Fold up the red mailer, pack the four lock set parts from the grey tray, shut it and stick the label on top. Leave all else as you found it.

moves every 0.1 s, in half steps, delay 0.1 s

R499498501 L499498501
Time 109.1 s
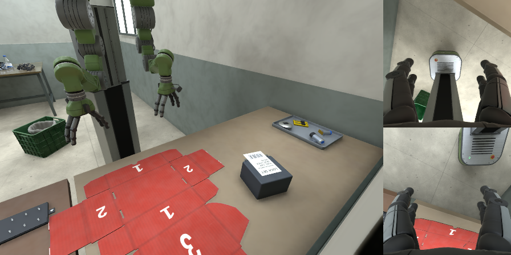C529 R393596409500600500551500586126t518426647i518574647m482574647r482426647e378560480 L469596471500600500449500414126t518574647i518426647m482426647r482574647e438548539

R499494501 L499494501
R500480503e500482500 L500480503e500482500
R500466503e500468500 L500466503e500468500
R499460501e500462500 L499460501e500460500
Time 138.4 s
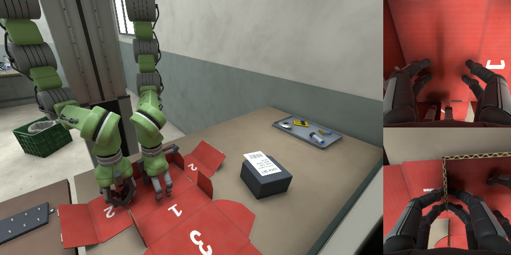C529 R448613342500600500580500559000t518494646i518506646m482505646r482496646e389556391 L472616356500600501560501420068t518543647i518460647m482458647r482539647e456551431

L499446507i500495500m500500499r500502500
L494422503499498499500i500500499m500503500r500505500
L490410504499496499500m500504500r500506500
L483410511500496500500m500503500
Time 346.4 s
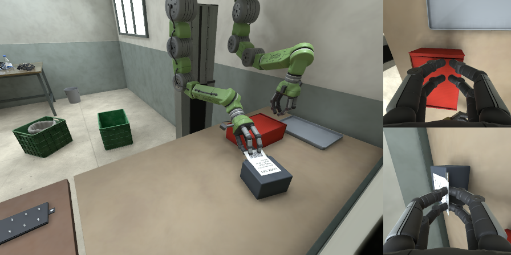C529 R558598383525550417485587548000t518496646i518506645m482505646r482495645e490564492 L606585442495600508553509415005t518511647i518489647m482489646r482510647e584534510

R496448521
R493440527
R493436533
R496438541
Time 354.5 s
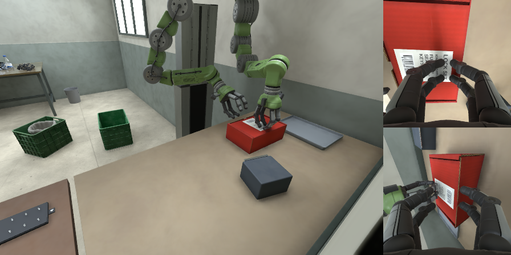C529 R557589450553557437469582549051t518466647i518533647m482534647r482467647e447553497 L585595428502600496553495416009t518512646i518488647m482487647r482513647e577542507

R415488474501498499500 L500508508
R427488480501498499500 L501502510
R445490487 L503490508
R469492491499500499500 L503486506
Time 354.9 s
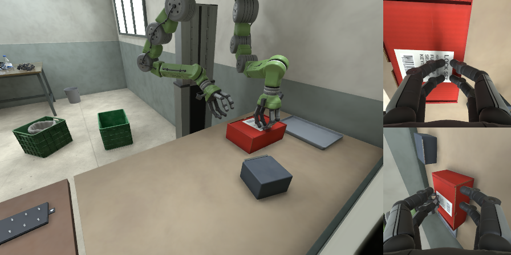C529 R538586444555558439469581549051t518466647i518533647m482534647r482467647e441541527 L585596429502600496553495416008t518512646i518488646m482488646r482513647e577542507

L501490501r500499500
R499498499
hold
hold
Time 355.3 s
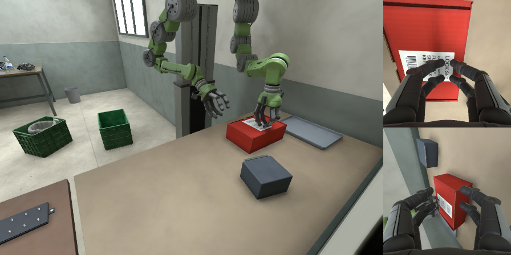C529 R536586443555557439469582549051t518466647i518533647m482534647r482467647e444539531 L585594429502600496553495416008t518512646i518488647m482488646r482513647e577542507

L499498504501500499500t500501500i500499500m500499500r500501500
L493488513503500500500t500506500i500493500m500494500r500506500
L487480524t500511500i500489500m500489500r500510500
L480482537t500509500r500509500
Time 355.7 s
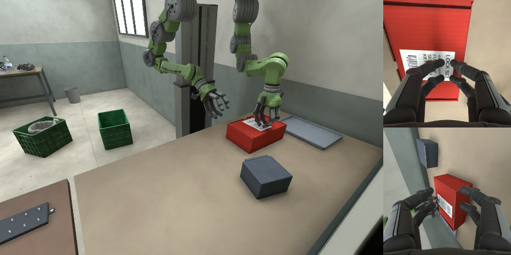C529 R536586443555557439469582549051t518466647i518533647m482534647r482467647e444539532 L584593430502600497553496416015t518516646i518485647m482485646r482515647e576542509

L474488545m500494500
L473496547i500498500
L474504542
L483518528
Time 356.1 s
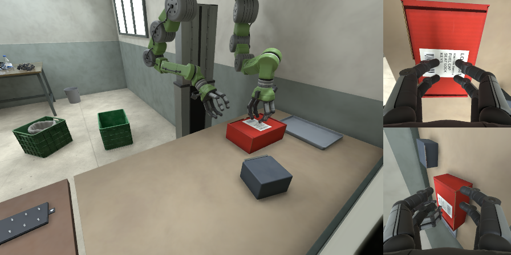C529 R536586443555557439469582549051t518466647i518533647m482534647r482467647e444539532 L579591439503600497553496416030t518523646i518477647m482477646r482522647e575543517

L491528514
L499528504
L501520501
L501516501
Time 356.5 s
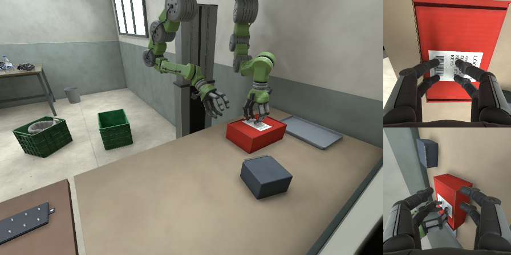C529 R536585443555557439469582549051t518466647i518533647m482534647r482467647e444539531 L577595442502600497553496416030t518523646i518477647m482477646r482523647e574545519

L501514501
hold
hold
hold
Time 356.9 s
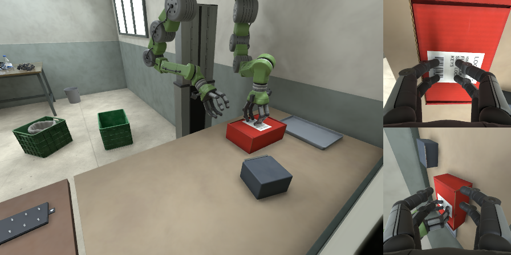C529 R535585444555557439469582549051t518466647i518533647m482534647r482467647e444539531 L577596441502600497553496416029t518523646i518477646m482477646r482523646e574546519

Lm500499501
L501510501t500503500i500496501m500496501r500504500
R501500499 L500494503t500509500i500489501m500489501r500511500
L501476504t500514500i500481501m500481501r500519500
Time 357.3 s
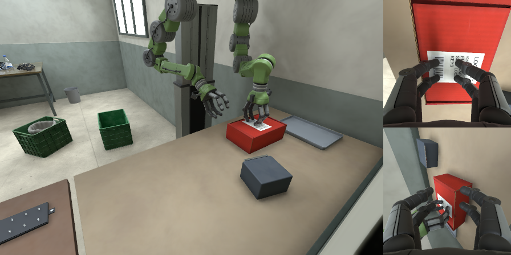C529 R535585443555557439469582549051t518466647i518533647m482534647r482467647e444539531 L577596441502600497553496416030t518523646i518477646m482477646r482523646e574546519

L507458510t500517500i500479500m500479500r500519500
L514452520497500500500i500488499m500488499r500512500
L530454544494500497500r500505500
L544458567492500494500
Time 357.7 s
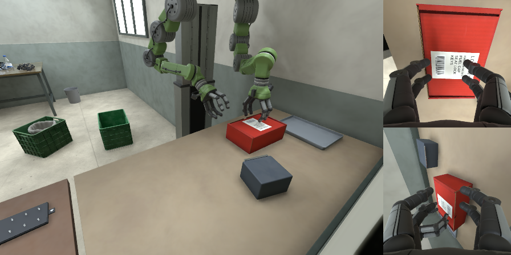C529 R536586443555557439469582549051t518466647i518533647m482534647r482467647e444540532 L578590443502600496553496416068t518541647i518457647m482457647r482542647e575544521

L554462579490500493500
L556462582489500491500i500501500
L555464581489500491500
L552466575490500493500
